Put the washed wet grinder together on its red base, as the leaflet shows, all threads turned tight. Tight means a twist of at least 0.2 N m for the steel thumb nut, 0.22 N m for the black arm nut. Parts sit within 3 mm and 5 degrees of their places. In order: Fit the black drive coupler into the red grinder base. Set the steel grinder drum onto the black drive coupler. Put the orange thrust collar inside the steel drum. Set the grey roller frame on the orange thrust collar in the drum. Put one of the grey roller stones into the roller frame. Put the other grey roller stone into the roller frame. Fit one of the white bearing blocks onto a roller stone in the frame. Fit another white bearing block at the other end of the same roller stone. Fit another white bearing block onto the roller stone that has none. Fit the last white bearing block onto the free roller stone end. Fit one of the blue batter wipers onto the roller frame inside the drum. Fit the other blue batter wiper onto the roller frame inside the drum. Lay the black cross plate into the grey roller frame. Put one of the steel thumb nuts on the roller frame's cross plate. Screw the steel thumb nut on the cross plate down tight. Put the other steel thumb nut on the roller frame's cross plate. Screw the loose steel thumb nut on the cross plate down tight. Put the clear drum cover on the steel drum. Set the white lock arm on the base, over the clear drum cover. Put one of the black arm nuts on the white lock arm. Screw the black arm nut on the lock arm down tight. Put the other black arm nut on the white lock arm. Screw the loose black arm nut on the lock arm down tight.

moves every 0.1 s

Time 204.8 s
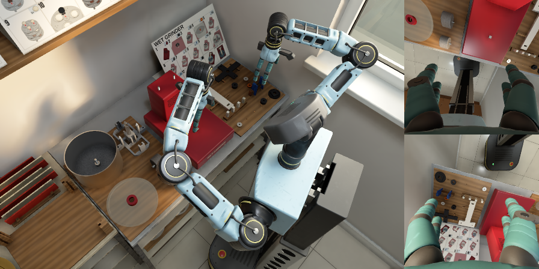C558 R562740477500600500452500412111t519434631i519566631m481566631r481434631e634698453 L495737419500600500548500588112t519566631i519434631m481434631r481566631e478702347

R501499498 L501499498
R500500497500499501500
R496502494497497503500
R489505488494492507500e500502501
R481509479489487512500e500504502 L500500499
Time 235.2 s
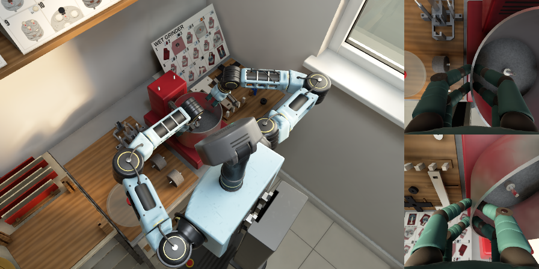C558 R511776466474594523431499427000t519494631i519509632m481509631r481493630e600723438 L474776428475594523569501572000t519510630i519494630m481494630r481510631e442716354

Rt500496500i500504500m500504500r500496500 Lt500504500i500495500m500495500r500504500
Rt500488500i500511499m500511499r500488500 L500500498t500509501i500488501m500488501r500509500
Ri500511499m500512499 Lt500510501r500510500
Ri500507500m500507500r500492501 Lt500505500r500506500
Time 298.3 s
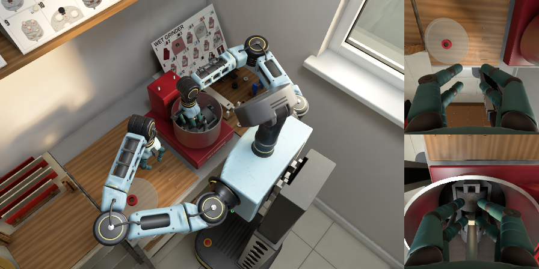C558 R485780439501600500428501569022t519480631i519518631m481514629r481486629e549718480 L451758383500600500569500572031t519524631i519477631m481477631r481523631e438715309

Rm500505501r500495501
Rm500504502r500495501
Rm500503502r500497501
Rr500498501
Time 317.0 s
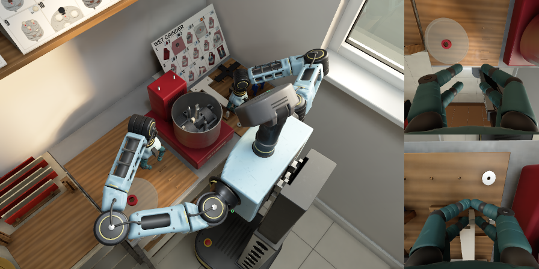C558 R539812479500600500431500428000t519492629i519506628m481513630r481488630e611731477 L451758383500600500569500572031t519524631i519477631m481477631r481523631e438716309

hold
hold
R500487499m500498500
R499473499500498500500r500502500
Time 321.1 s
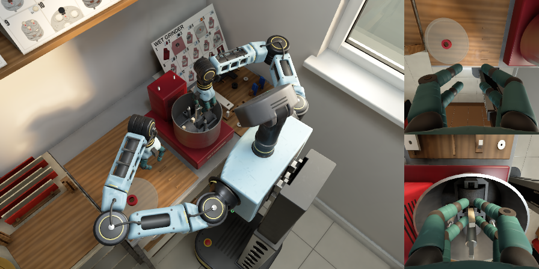C558 R499773455500600499573499432007t519488631i519511631m481512632r481488631e570723486 L451758383500600500569500572031t519524631i519477631m481477631r481523631e438715309

R501496500
R501492500
R501491500
R501494499r500507497
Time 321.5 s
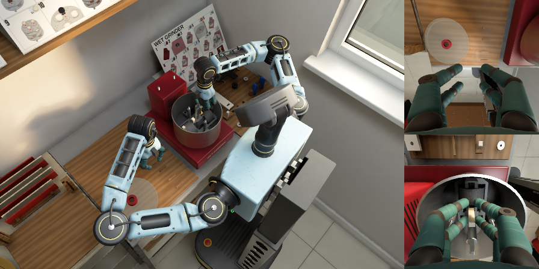C558 R499772455500600499573499432007t519488631i519511631m481512631r481488631e570722486 L451758383500600500569500572031t519524631i519477631m481477631r481523631e438715309

Rm500493497
hold
hold
R501502500499500498500
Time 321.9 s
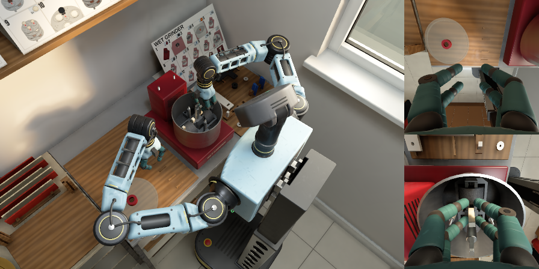C558 R499771455500600499573499432007t519488631i519511631m481512631r481488631e570722486 L451758383500600500569500572031t519524631i519477631m481477631r481523631e438715309

R501504500498501497500m500493497
R501506500498501497500
R500506499
R500506499
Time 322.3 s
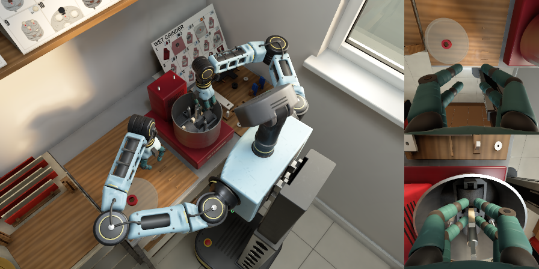C558 R499773455503600497573495431007t519488631i519511631m481512631r481488631e569723486 L451758383500600500569500572031t519524631i519477631m481477631r481523631e438715309

R500506498
R500506498
R501506499
R501504499r500508497
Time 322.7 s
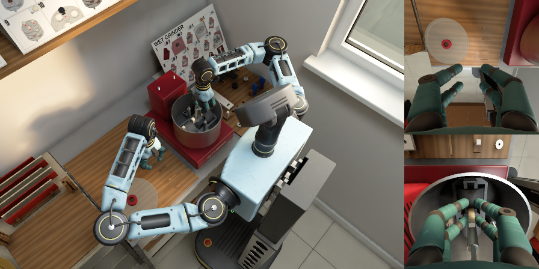C558 R499775455503600497573495431007t519488631i519511631m481512631r481488631e568724486 L451758383500600500569500572031t519524631i519477631m481477631r481523631e438715309

hold
hold
hold
hold
hold
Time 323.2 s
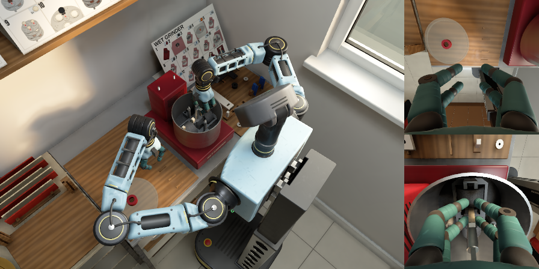C558 R499776455503600497573495431007t519488631i519511631m481512631r481488631e568724486 L451758383500600500569500572031t519524631i519477631m481477631r481523631e438715309

R501506500e500499500
R501512500m500492497
R501516500
R501516499
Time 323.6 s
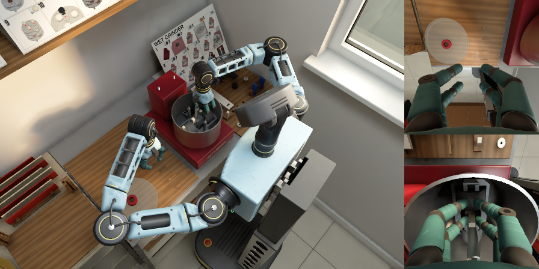C558 R499780455503600497573495431007t519488631i519511631m481512631r481488631e568724486 L451758383500600500569500572031t519524631i519477631m481477631r481523631e438715309

R501511499
R501506499
Rr500507498
hold
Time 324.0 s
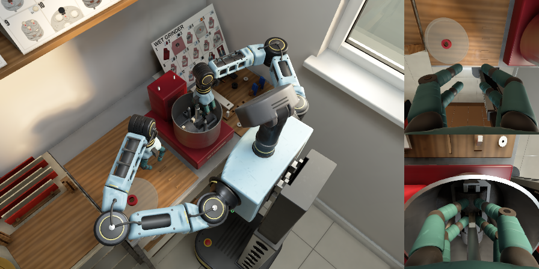C558 R499781455502600497572496431007t519488631i519511631m481512631r481489630e569725486 L452758383500600500569500572031t519524631i519477631m481477631r481523631e438715309

Rr500507499
hold
R501501499
R501495499m500491497
R501489499r500507499
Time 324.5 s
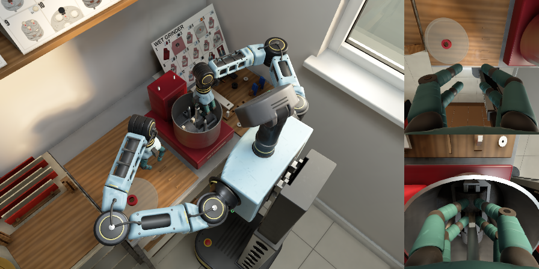C558 R499780455503600496572496431007t519488631i519511631m481512631r481488631e569725486 L451758383500600500569500572031t519524631i519477631m481477631r481523631e438715309

R501483499
R501480498
R502480498
R501484499
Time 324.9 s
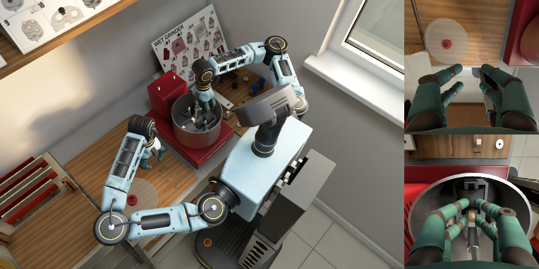C558 R499774455503600497573496431007t519488631i519511631m481512631r481488632e568723486 L451758383500600500569500572031t519524631i519477631m481477631r481523631e438715309

Rr500508497
hold
hold
Rr500508496
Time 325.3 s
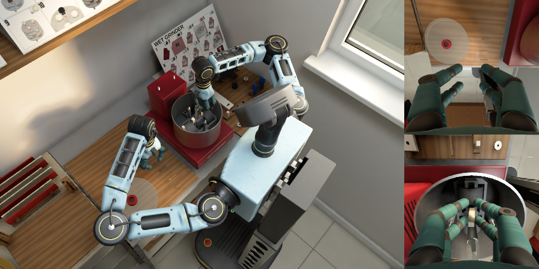C558 R499772455503600497573495431007t519488631i519511631m481512631r481488632e568722486 L451758383500600500569500572031t519524631i519477631m481477631r481523631e438715309

hold
hold
hold
hold
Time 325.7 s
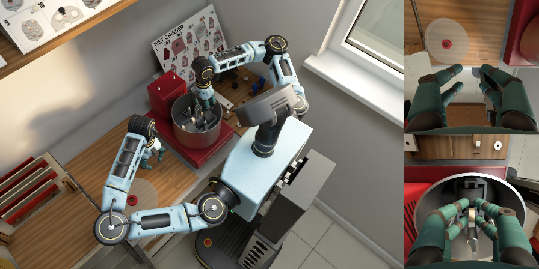C558 R499772455503600497573495431007t519488631i519511631m481512631r481488631e568722486 L451758383500600500569500572031t519524631i519477631m481477631r481523631e438715309

R502500499
hold
Rr500509496
R501499500
hold
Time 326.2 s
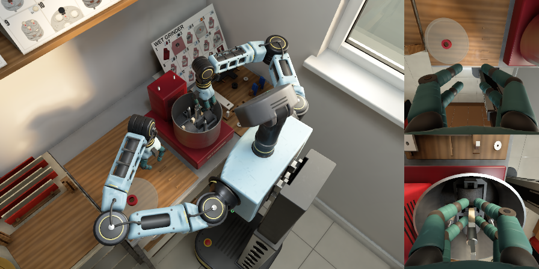C558 R499772455503600497573495431007t519488631i519511631m481512631r481488631e568722486 L451758383500600500569500572031t519524631i519477631m481477631r481523631e438715309

hold
hold
R501501499501500502500
R501502499501501503500
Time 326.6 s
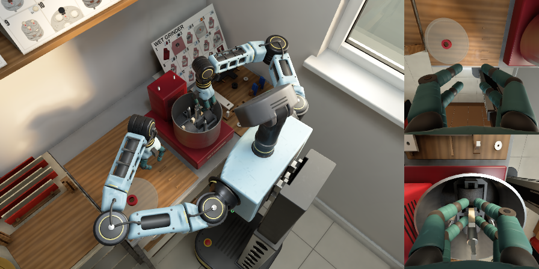C558 R499772455502600497573496431007t519488631i519511631m481512631r481488631e569722486 L451758383500600500569500572031t519524631i519477631m481477631r481523631e438715309

R501504499
R501504499
R501505499
R500505499
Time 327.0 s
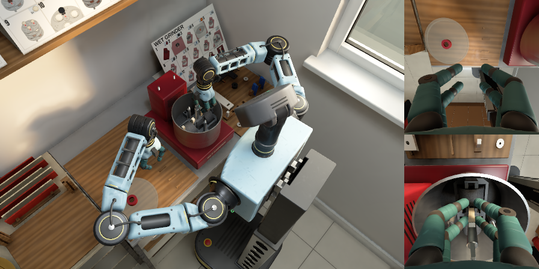C558 R499774455501600497572498431007t519488631i519511631m481512631r481488631e569723486 L451758383500600500569500572031t519524631i519477631m481477631r481523631e438715309

R501505499
R501505499
hold
hold
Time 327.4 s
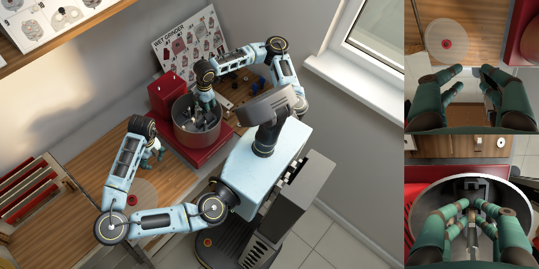C558 R499776455501600497572498431007t519488631i519511631m481512631r481488631e569724486 L451758383500600500569500572031t519524631i519477631m481477631r481523631e438715309

hold
hold
R501506500
R501512500
R501517499e499503500
